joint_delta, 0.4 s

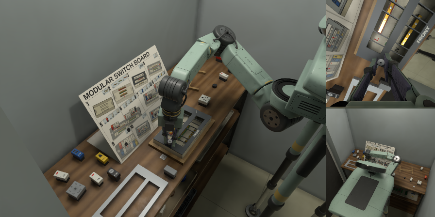R joints 24 112 -80 120 -67 87 160, 532 257 868, 0 0 -100, -89 -46 0, 17. Torso joints 561. Base. Camera 235 741 1566, 41 -60 -69, -82 -57 1

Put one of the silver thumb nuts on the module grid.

R500499501500499501491514
